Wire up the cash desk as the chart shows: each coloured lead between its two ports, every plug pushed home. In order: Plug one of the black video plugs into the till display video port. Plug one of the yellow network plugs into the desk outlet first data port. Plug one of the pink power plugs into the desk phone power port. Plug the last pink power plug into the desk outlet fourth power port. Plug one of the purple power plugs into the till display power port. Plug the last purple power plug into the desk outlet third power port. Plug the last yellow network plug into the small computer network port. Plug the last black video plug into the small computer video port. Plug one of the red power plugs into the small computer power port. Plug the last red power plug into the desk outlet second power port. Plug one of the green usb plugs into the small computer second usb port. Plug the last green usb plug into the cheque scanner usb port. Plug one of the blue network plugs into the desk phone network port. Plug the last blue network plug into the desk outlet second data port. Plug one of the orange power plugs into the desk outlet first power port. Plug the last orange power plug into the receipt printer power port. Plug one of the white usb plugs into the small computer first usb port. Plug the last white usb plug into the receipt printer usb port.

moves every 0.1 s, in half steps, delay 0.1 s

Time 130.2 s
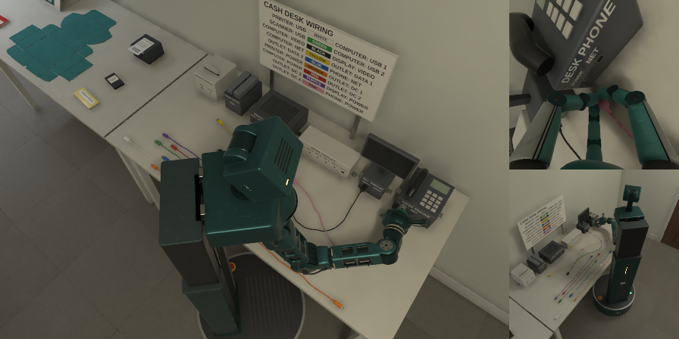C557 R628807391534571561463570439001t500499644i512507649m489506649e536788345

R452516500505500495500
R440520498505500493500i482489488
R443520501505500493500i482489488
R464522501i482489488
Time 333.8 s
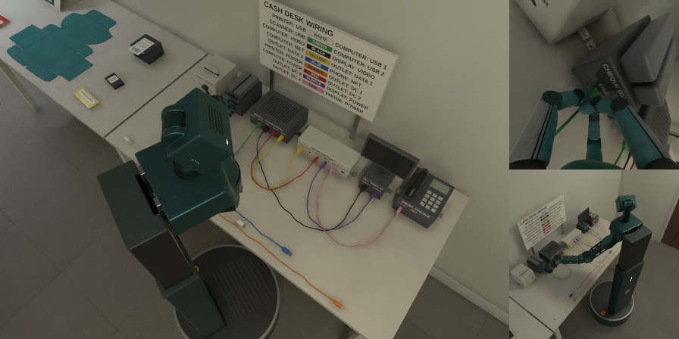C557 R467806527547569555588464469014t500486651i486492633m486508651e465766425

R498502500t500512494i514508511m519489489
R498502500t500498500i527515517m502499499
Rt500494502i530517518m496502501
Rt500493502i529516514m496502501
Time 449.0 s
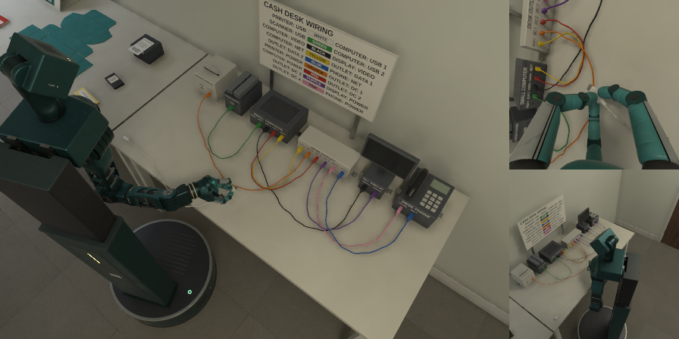C557 R471805419567567533440574470006t500497645i513508651m487508651e361792414

R511476602500484500500
R512490608500484498500
R514498611502482498500
R514500611502482500500
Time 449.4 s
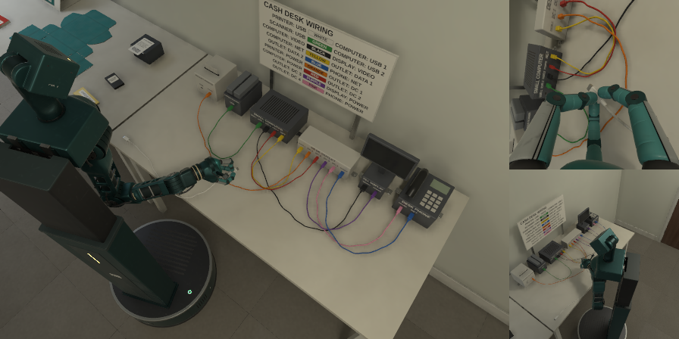C557 R474797439563567539443574464006t500497645i513508651m487508651e365792409

R514500609500482500500
R512500610500482500500
R512502610502482500500
R512502610502484500500
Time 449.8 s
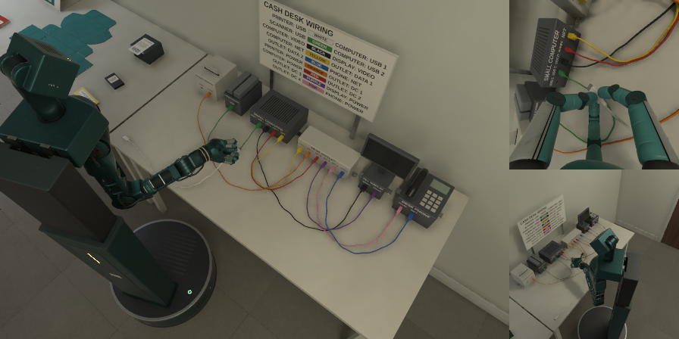C557 R476797460558567546448574457006t500497645i513508651m487508651e375793409

R516504609500484500500
R519506607500482500500
R527518602502482500500
R534532593502484500500
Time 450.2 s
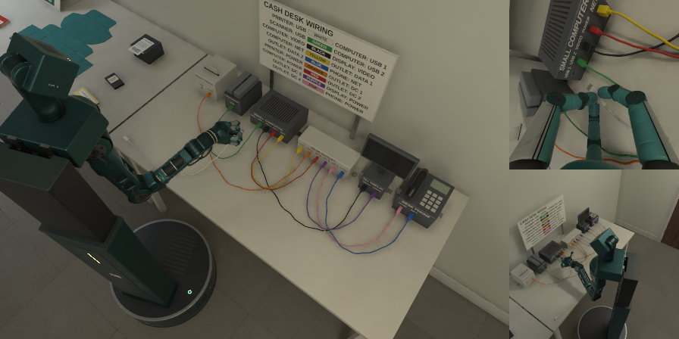C557 R479798483552567553453574452006t500497645i513508651m487508651e387792415

R538538569500490500500
R533534544
R521522523500498500500
R509510509
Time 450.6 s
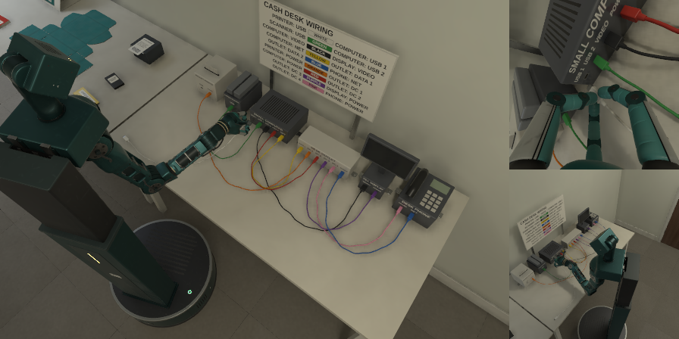C557 R486805502547567557458574448006t500497645i513508651m487508651e397790423

hold
hold
hold
hold
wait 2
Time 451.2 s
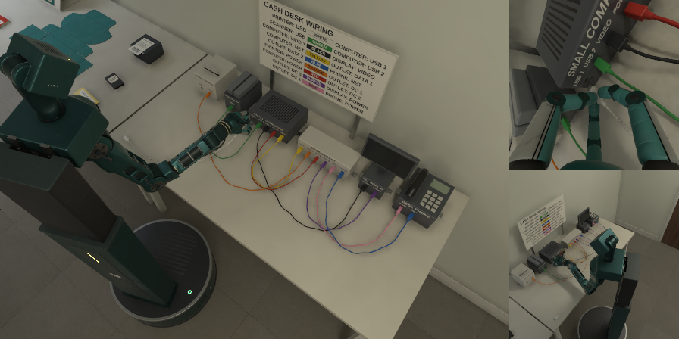C557 R487806503546567558458574448006t500497645i513508651m487508651e399789424

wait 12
R510500503498498504500
R517500506497498506500
R517500508497498506500
R509500507
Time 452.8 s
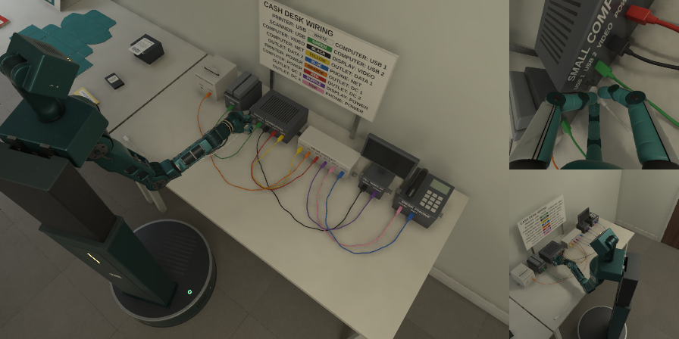C557 R489806504544569558457573446006t500497645i513508651m487508651e401788425

R505500507
R503500506
R503498504
R503500504
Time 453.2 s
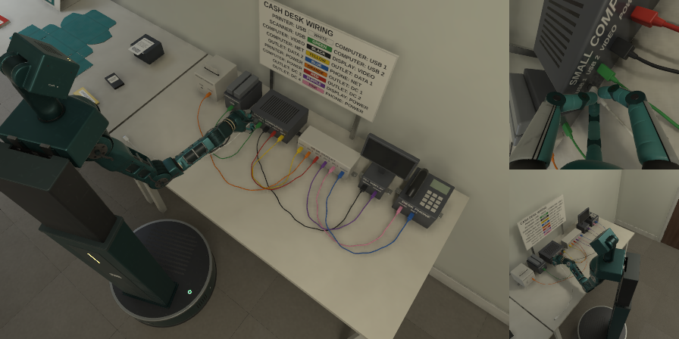C557 R490806505543570557456572446006t500497645i513508651m487508651e403787427

R503500504
R505500507
hold
hold
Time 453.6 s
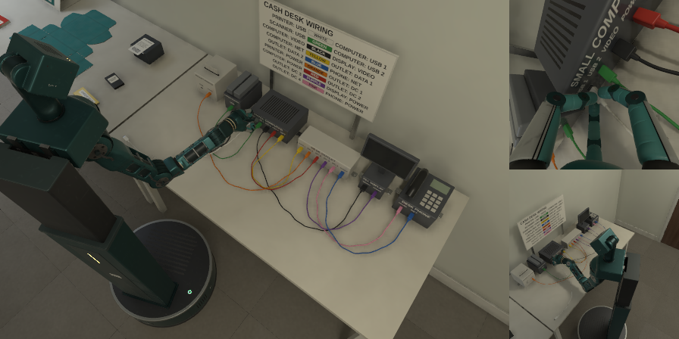C557 R491806506543570557456571445006t500497645i513508650m487508651e404787427

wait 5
Rt500503499i479488486m522487485
R501502504t500509494i471483478m530483477
R503502506t500509493i470483476m530482475
R505502509t500506495
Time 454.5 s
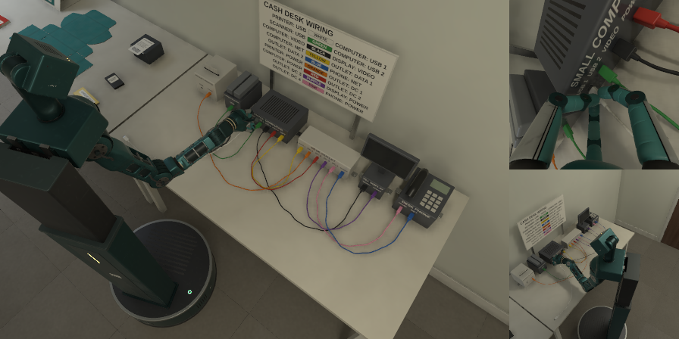C557 R491806506543570557456571445005t500503641i513508650m487507650e404787427

R507502511t500501499i470483476
R509502511t500499501
R508502513t500499502
R510502513
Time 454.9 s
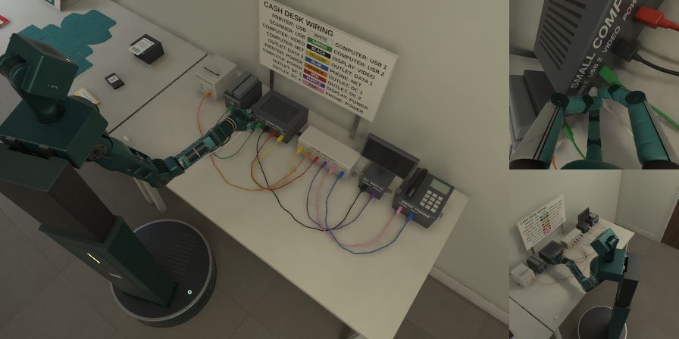C557 R491806507543570557456571445006t500505639i513508650m487507650e405786428

R510500513
R510502513
R507502511
hold
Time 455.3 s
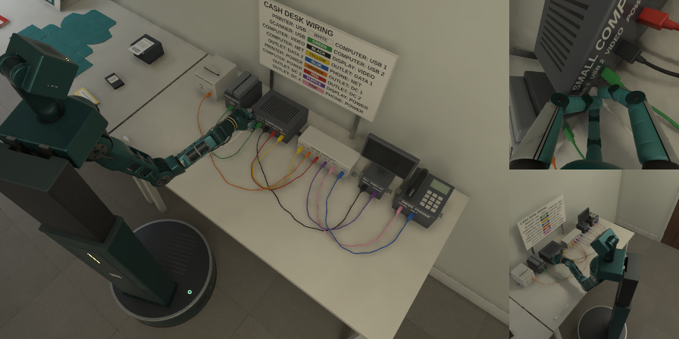C557 R492806507543570557456571445006t500505639i513508650m487507650e405786429

hold
R501502504t500500501i476486483m524486483
R498502500t500500501i491495495m509495495
R498502500t500500499i500500501m499500500
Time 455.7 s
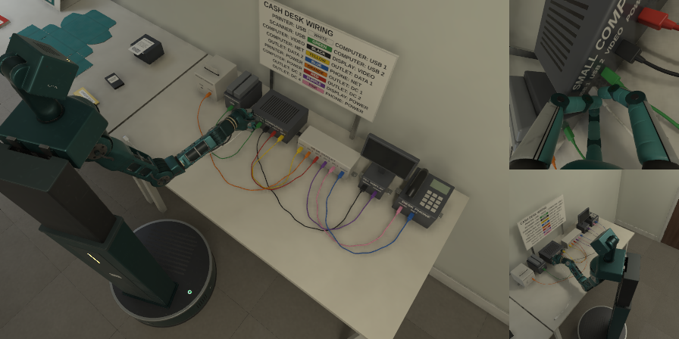C557 R492806507543570557456571446006t500505640i513508650m487507650e405786429

Rt500499500i501500500
Rt500498500i501501500m499501500
R498502500t500497500
R498500498t500498500i501500499
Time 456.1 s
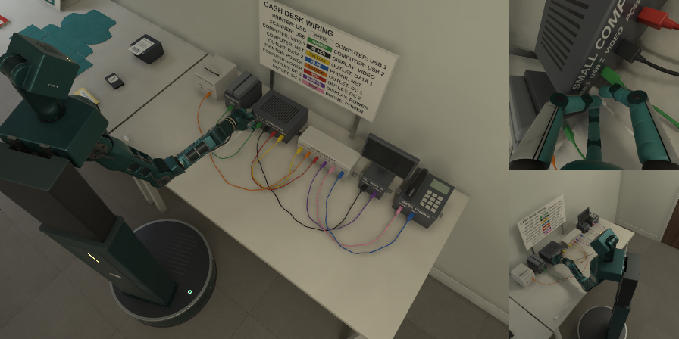C557 R492806507543570557456572446009t500504640i515509651m485509651e405786428

R497496496m499500499
R491490489
R484484482
R475482473
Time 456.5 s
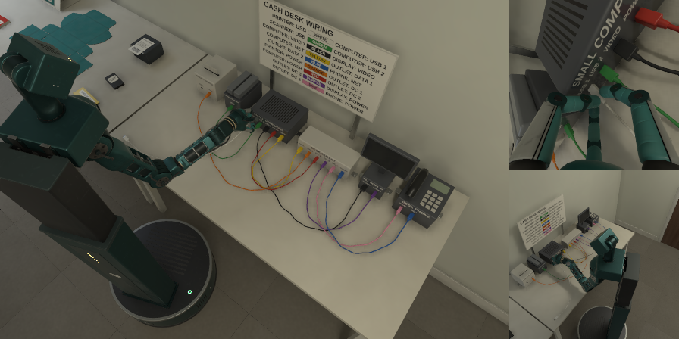C557 R490805506543570557456572446009t500502640i516509650m485509650e404787427

R472480464t500489506i501500501m500500501
R480476465t500484510i501500502m499501502
R491474473t500483510
R500484484t500489506m499501501
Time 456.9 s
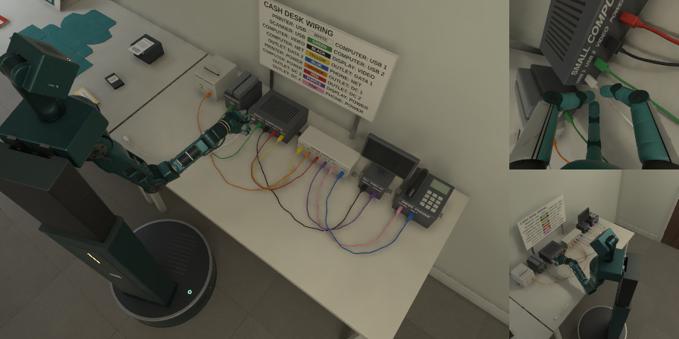C557 R486801500543570557456572446014t500493645i517510651m484509651e399789423

Rt500493503i501500501
R500500500
hold
R496498498t500496501i502501500m497502501
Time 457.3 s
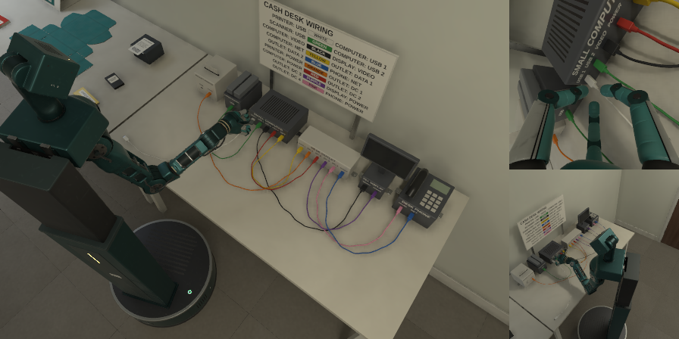C557 R486799498543570557456572446023t500481652i518510653m483510652e399789422

R479494477
R457490456500496498500
R433492441500484498500
R417496437500474498500
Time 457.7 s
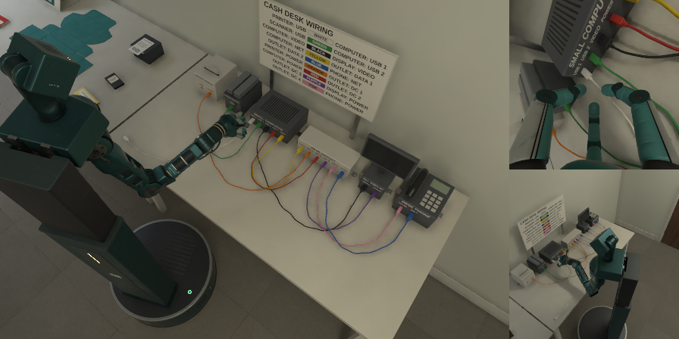C557 R480798492542569558458572445028t500477653i519511653m480511653e394791419

R409498438502470500500
R409500440502468500500
R409500440500468498500
R409500440500468498500
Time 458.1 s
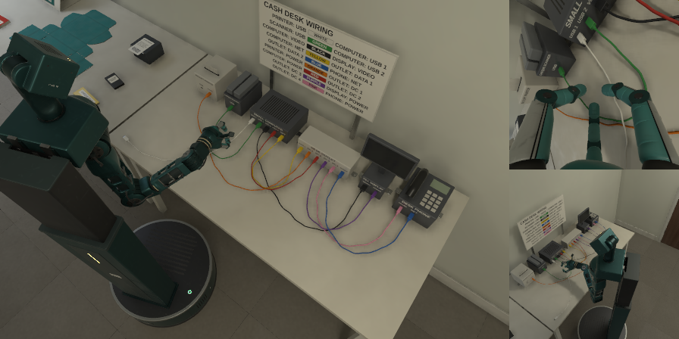C557 R461797478530568567471573438029t500477653i520511653m480511653e381793411

R409500440502468500500
R407502440502466500500
R407500438500466500500
R413496442500468500500
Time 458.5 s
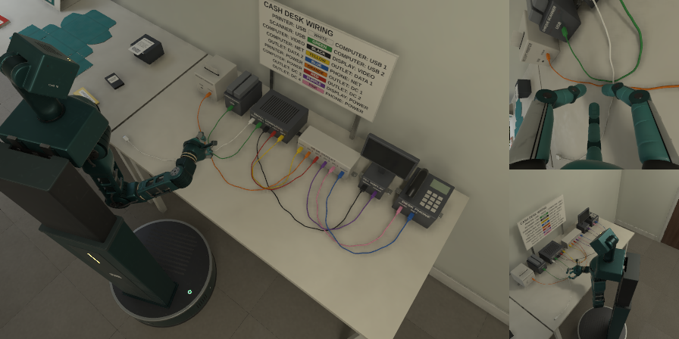C557 R443797467517567572485574434029t500477653i520511653m480511653e369793409

R433482457500474502500
R459472473500478502500
R482478486500486502500
hold
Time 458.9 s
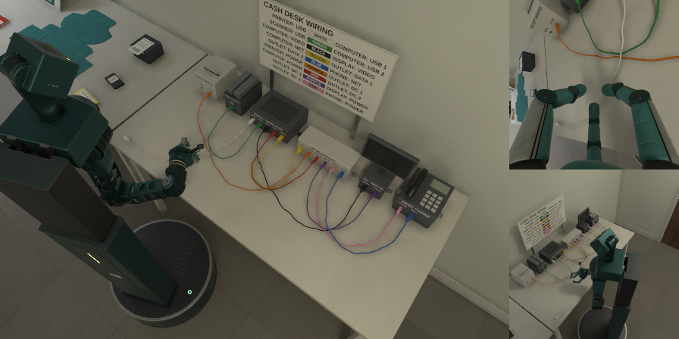C557 R428793457503567574499574433029t500477653i520511653m480511653e365792411

hold
hold
B500500501
B500500506
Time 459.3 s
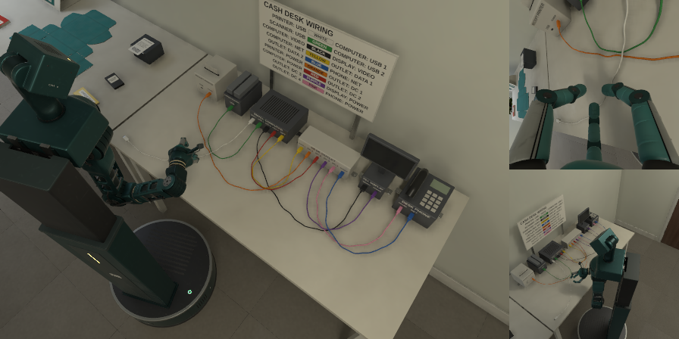C557 R428793457501567574499574433029t500477653i520511653m480511653e367793411

R500500500 B500500516
B500500528
B500500540
R498500502 B500500550
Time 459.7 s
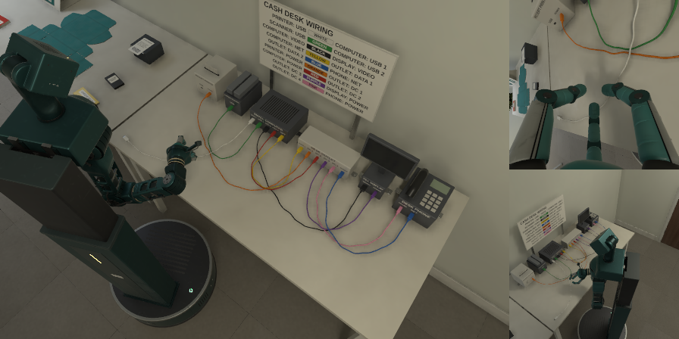C557 R424793460497567574503574433029t500477653i520511653m480511653e366793411

B500500558
B499500565
B499500572
B500500577
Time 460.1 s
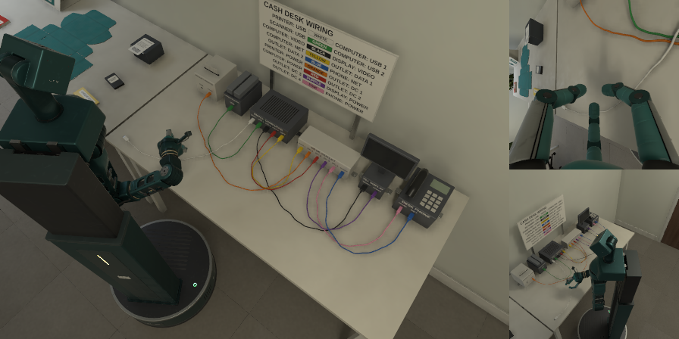C557 R411793468484567572515574435029t500477653i520511653m480511653e362793409

B500500580
B500500581
B500500580
B500500578
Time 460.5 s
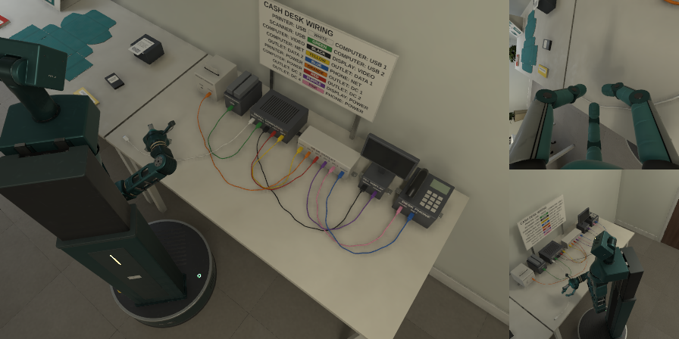C557 R391793475468567567529574440029t500477653i520511653m480511653e358793407

B499500574
B500500569
B500500562
B500500553
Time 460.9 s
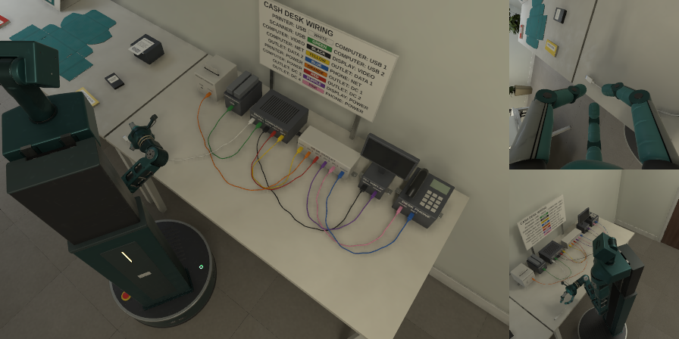C557 R373793477454567558541574447029t500477653i520511653m480511653e355793403

B500500542
B500500531
B500500520
B500500509
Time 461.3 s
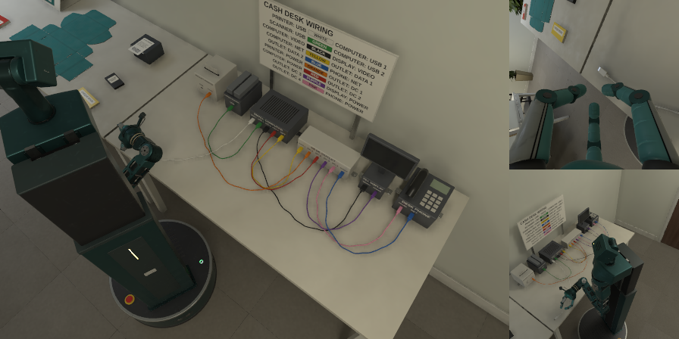C557 R363793477448567553547574453029t500477653i520511653m480511653e353793401

R502500500
hold
hold
hold
R504524499
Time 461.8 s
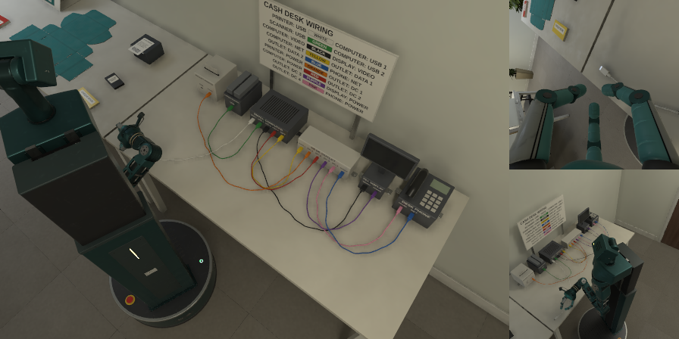C557 R362793477447567552548574453029t500477653i520511653m480511653e353793401

R506544499
R504534499
hold
hold
